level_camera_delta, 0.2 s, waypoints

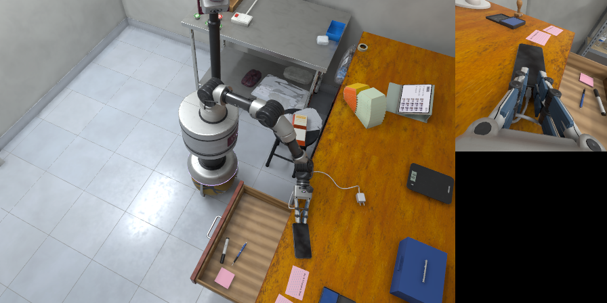R 360 1449 503, -9 40 -91, -99 2 10, 18. Camera 2299, 0 85 52, 100 0 0

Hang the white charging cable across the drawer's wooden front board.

R500501500500500500482
